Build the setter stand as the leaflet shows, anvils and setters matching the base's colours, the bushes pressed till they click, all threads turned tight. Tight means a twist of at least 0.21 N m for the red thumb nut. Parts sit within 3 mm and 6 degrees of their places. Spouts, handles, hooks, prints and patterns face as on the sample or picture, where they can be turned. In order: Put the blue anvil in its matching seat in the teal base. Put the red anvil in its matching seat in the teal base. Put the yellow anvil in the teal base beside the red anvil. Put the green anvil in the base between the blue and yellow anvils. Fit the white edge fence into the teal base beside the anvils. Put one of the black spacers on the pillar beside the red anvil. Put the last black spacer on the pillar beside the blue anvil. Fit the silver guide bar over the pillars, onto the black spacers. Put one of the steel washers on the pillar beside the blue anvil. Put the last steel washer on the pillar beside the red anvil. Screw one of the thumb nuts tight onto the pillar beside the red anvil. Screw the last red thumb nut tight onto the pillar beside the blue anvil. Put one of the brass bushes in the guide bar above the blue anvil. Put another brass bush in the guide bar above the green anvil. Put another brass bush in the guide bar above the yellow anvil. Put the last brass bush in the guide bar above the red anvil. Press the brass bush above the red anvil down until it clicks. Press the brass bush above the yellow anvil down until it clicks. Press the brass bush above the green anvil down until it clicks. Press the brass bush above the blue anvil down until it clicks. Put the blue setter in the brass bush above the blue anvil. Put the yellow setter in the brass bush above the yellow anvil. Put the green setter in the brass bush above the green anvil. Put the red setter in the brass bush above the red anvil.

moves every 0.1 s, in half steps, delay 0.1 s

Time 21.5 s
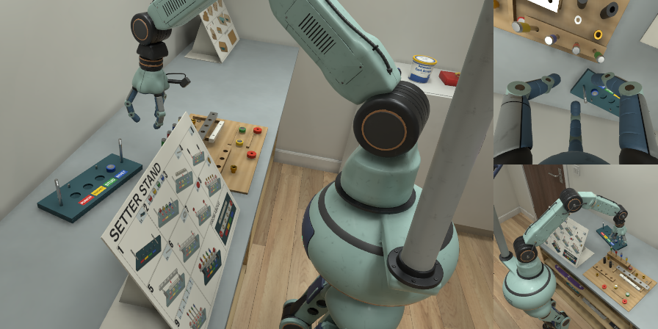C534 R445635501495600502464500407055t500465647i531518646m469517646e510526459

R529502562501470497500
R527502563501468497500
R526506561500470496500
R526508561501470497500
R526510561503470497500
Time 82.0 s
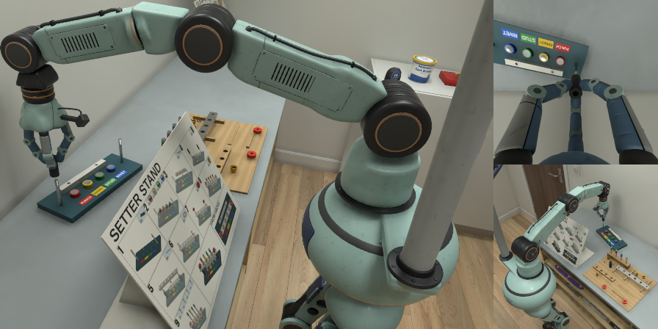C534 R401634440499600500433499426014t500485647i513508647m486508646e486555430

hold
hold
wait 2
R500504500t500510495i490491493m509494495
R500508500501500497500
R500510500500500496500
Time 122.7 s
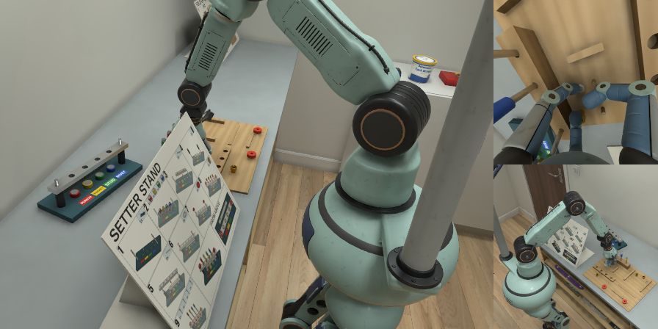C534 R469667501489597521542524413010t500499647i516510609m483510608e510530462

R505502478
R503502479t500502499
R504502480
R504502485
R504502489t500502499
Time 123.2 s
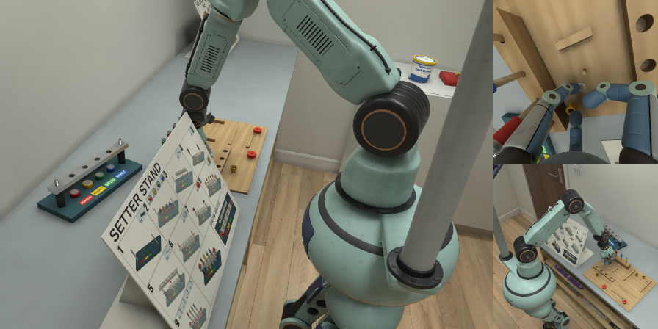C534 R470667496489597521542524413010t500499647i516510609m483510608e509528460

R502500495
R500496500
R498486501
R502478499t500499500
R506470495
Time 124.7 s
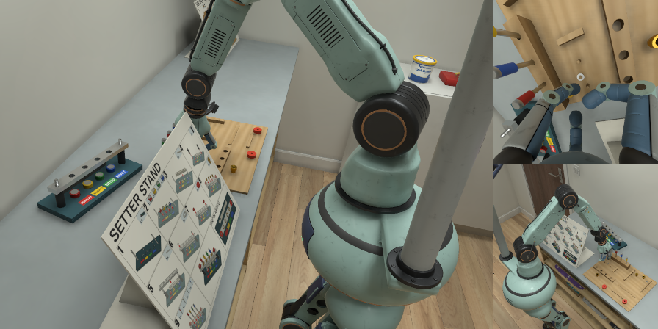C534 R472655493489597521542524412010t500500646i516510609m483510608e515519455

R500474504500524500500
R500482509499530498500
R499488512499534498500
R498490514500536500500
R499492516500534500500
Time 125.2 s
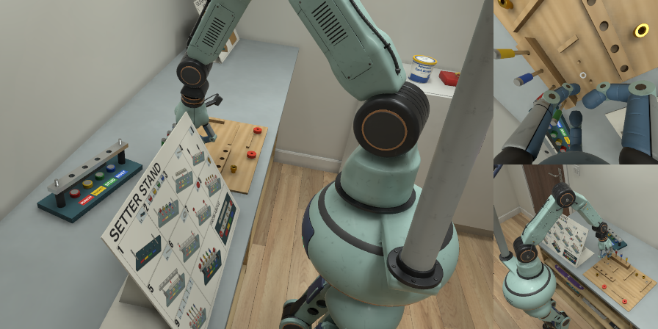C534 R472649495495597522520523405010t500500646i516510609m483510608e517516453

R499492516500534500500
R499494518500536500500
R499494518500536500500
R499496518499534498500
R499496518500534500500
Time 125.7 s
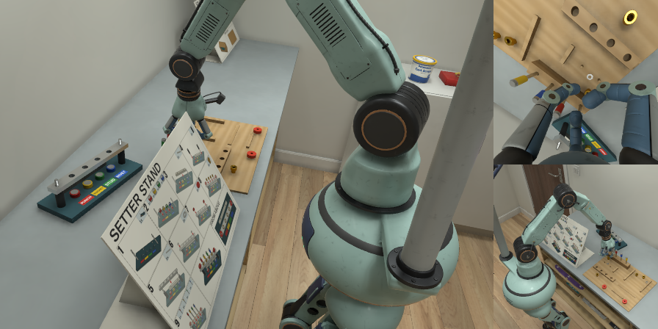C534 R472647499502597523487523403010t500500646i516510609m483510608e516517455

R499496518500534500500
R499496518500534500500
R499496518500534500500
R499496518500536500500
R499498518498534501500
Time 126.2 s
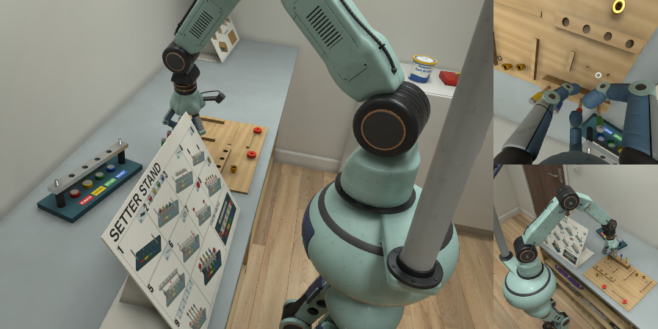C534 R472646504509598520456522413010t500500646i516510609m483510608e515520458

R499498518498534501500
R500498520500534500500
R499496518500534500500
R499498518500534500500
R499498518500536500500
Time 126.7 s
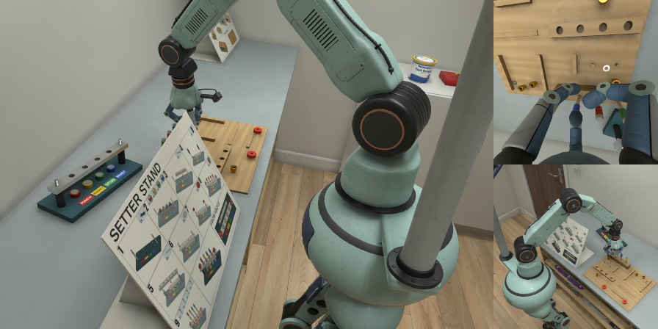C534 R472645509515598515430521432010t500500646i516510609m483510608e514524461

R500498520500536500500
R500498520500534500500
R499500518501534502500
R499498518501534502500
R500498520500534500500
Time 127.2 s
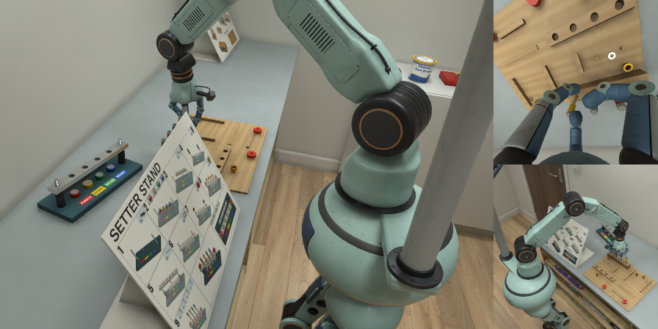C534 R472645514518598509411520459010t500500646i516510609m483510608e513528465

R500498520500534500500
R499498518500534500500
R499500518501536502500
R500500520501536502500
R500498520500534500500
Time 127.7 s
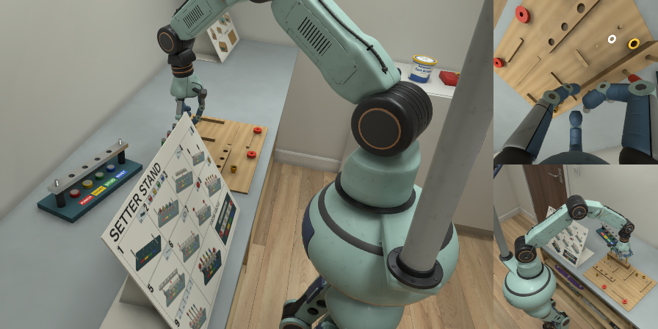C534 R473644519520598502402520491010t500500646i516510609m483510608e513532470

R500500520500534500500
R499500518501534502500
R499498518501534502500
R502500519500534500500
R500500520500534500500
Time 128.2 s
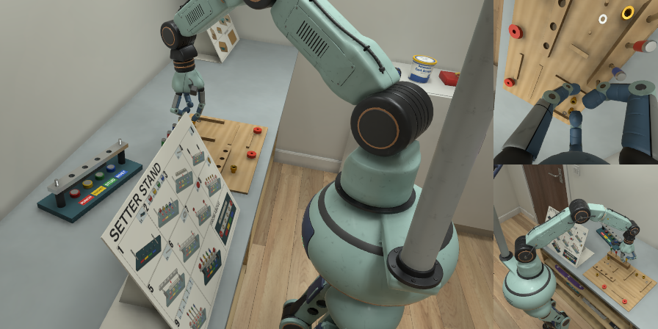C534 R472644524519598497404519520010t500500646i516510609m483510608e514536475

R499498518501534502500
R501500517501534502500
R501500517500534500500
R499500518500530500500
R500500513501524502500
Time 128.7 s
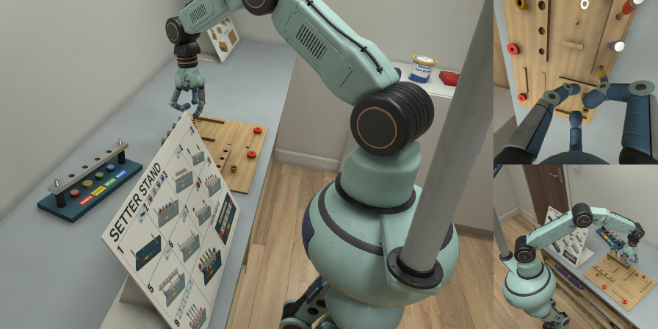C534 R473644529516598490418518554010t500500646i516510609m483510608e515540479

R501500511501520502500
R501500506500514500500
hold
hold
hold
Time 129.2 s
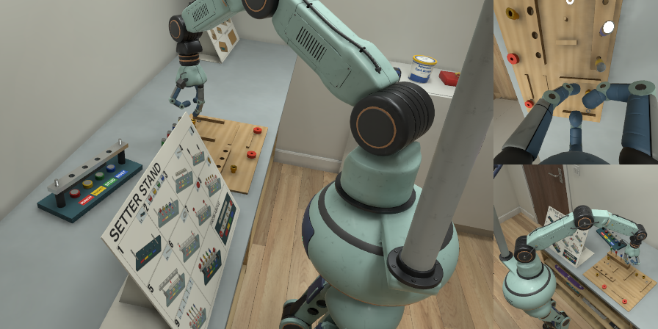C534 R473644531513598488427518566010t500500646i516510609m483510608e516542481

R502500504500504500500
R501500506500510500500
R500500509500516500500
R501500511500522500500
R500500515503528501500
R501500517503532501500
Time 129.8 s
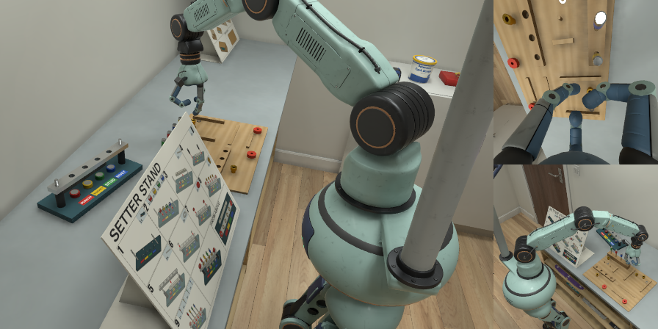C534 R473644533512598487433518572010t500500646i516510609m483510608e517544482

R502500519500536500500
R500500520500536500500
R499500518500534500500
R501500517501534502500
R502502519503534501500
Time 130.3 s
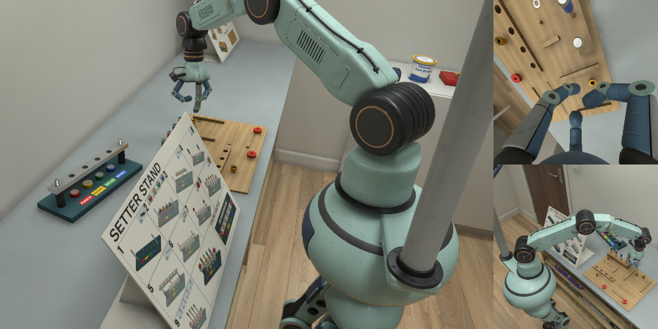C534 R473644538507599484463517591010t500500646i516510609m483510608e518547486

R500500520502534499500
R499500518500534500500
R501502517500534500500
R502502519502534499500
R501502517503534501500
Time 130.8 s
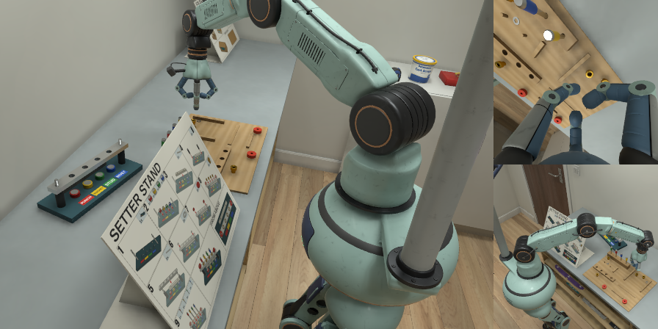C534 R473644543502599484492516598010t500500646i516510609m483510608e520549489

R499500518503534501500
R499500518500534500500
R499502518500536500500
R501504517502534499500
R501502517502534499500
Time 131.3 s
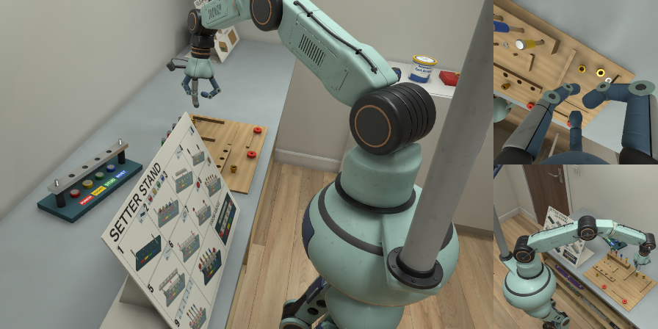C534 R473644548496599485528516595010t500500646i516510609m483510608e522551491

R501502517502534499500
R499502518502534499500
R499502518500534500500
R501504517500534500500
R501504517502534499500
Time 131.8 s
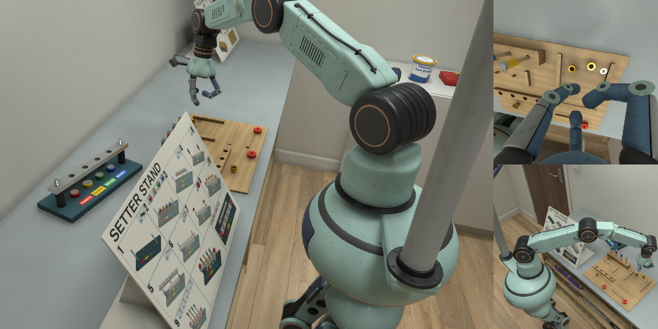C534 R473645553492599488557515581010t500500646i516510609m483510608e523553493

R501504517502536499500
R501504517502536499500
R501506517502534499500
R499506518500534500500
R499506518500534500500
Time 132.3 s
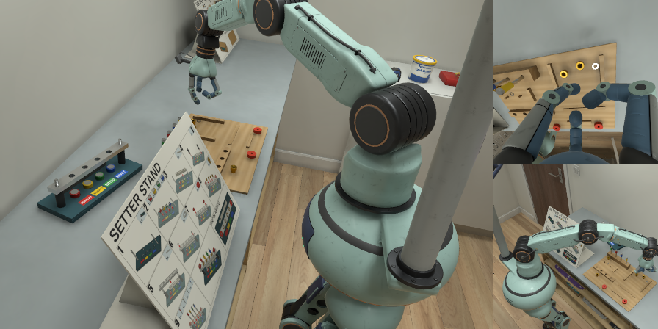C534 R473646558489599492581514557010t500500646i516510609m483510608e524555494

R500506515502534499500
R500506513502530499500
R501504511502524499500
R500504509500518500500
R501502506500512500500
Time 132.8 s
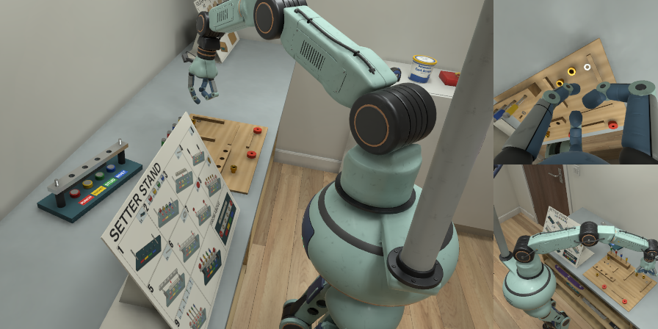C534 R473648562488599496594513531010t500500646i516510609m483510608e525557495

hold
hold
R500500500
hold
R500502500500502500500
R499502503500504500500
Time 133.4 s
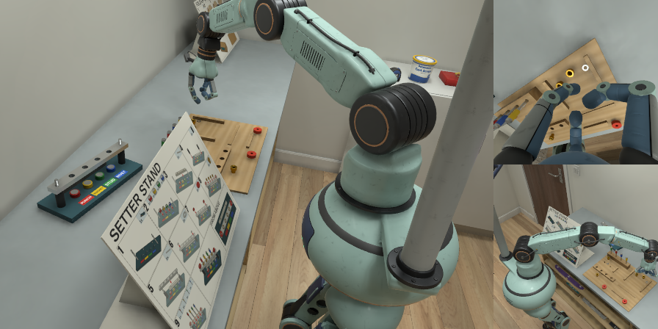C534 R473648563487599497596513526010t500500646i516510609m483510608e525558495

R500502504500508500500
R501506506500516500500
R500508509500524500500
R501510511501528497500
R501512511501532497500
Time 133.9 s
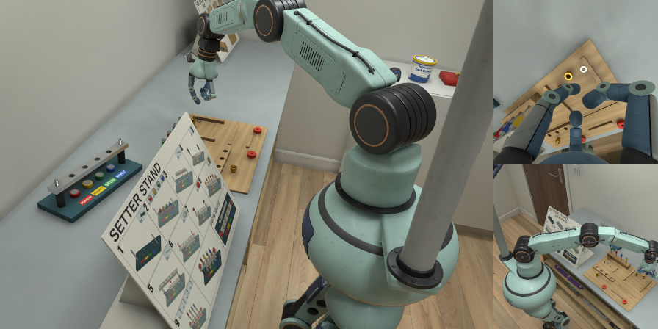C534 R473649565487599498598513513010t500500646i516510609m483510608e525559496

R500514509500534500500
R499516507500534500500
R500518504500528500500
R499518503502520499500
R501520502
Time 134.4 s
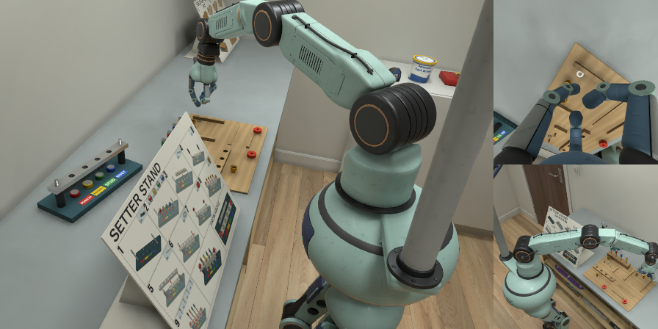C534 R473653567488599502598512484010t500500646i516510609m483510608e525562496

R500520500500504500500
R500516500
R500510500
hold
R500502500
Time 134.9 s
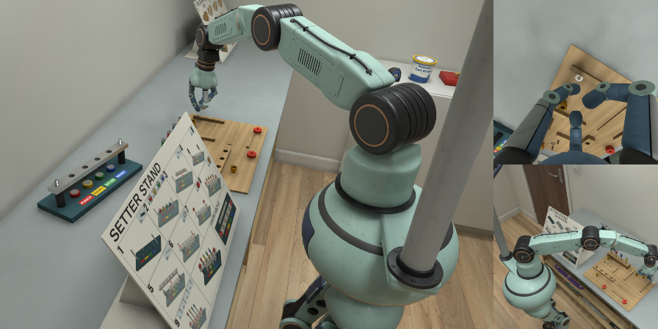C534 R473658567488599503597512479010t500500646i516510609m483510608e524564496

R500502500
hold
hold
hold
R496508500
R494516501500498500500
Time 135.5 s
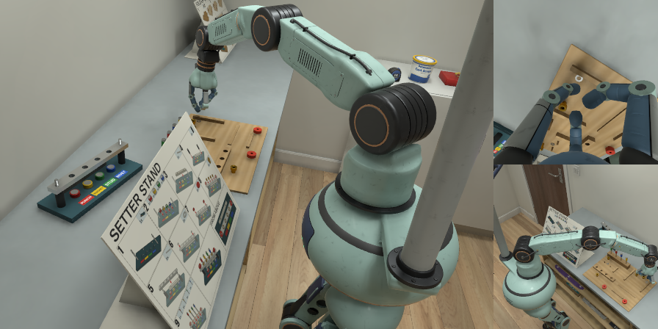C534 R473658567488599503597512479010t500500646i516510609m483510608e524565496

R489522501
R485524500
R489526501
R496524502
R500520500
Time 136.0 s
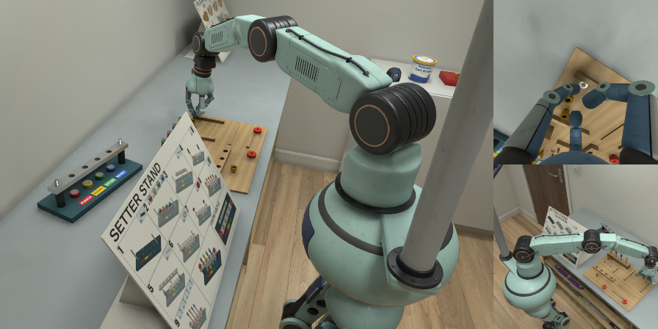C534 R471664567488599502597512480010t500500646i516510609m483510608e523572497

R500514500
R500508500
hold
hold
R506502499
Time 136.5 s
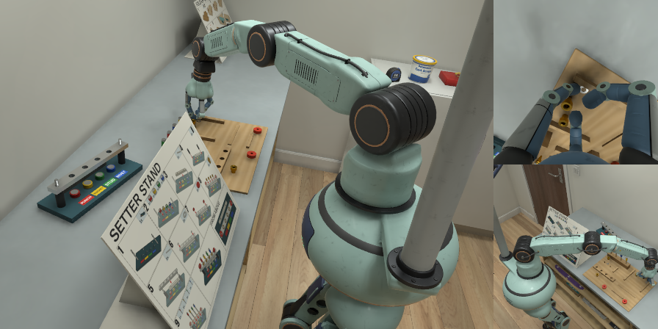C534 R471667567488599503597512480010t500500646i516510609m483510608e523575497

R510502498
R514502496
R516502497t500501500
R518502496t500502500
R520502495
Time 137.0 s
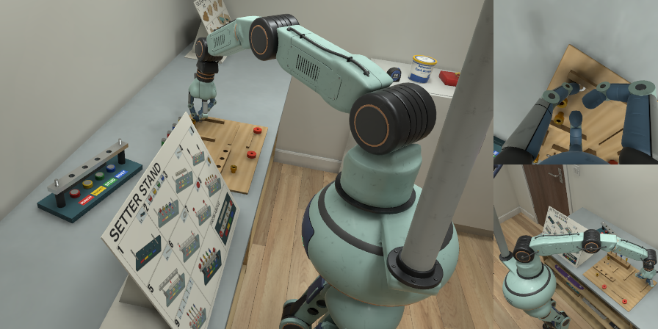C534 R474667567488599503597512480010t500499647i516510609m483510608e524571497

R523504494
R524504495t500503499
R524504495
R524504495t500503498
R523504494
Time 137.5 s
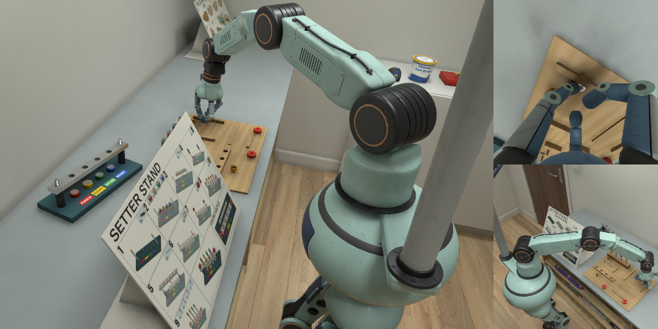C534 R479667565488599503597513480010t500500647i516510609m483510608e526564497

R522504494
R522502494
R522502496
R522502496
R522502496t500499500
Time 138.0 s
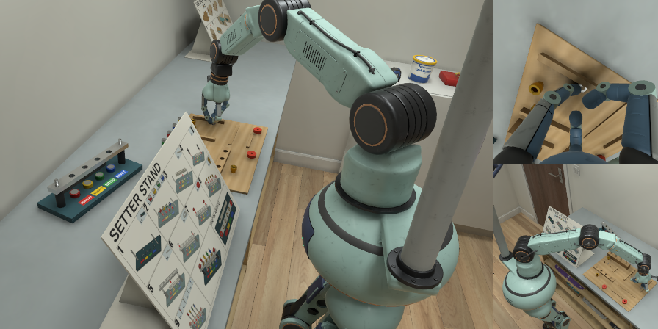C534 R485667564488599503597512480010t500501646i516510609m483510608e528559497

R522502496
R522502494
R522502494t500501500
R520502495
R520502495
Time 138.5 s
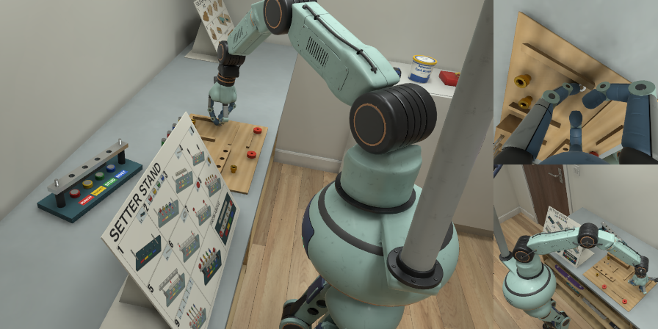C534 R491667563488599503597512480010t500499647i516510609m483510608e530555497

R518502496
R514502498
R511502499
R504500500
R500496500
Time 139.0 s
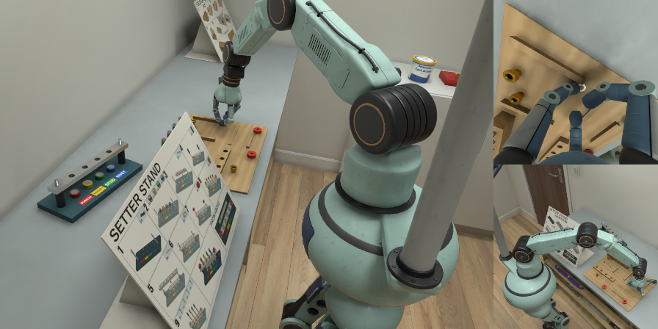C534 R495667562488599503597512480010t500500647i516510609m483510608e532552498

R498486501
R500478500
R504472500
R507470501t500499500
R507474501
